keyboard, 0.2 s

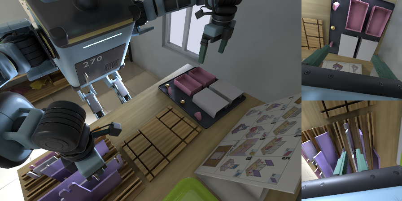R -169 431 149, -1 100 0, 66 0 -75, 22. L 230 324 539, 0 100 0, 81 0 58, 110. Base. Camera 1322, -3 73 68, 100 4 0

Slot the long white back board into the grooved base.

R> a1 f20 w2 l1
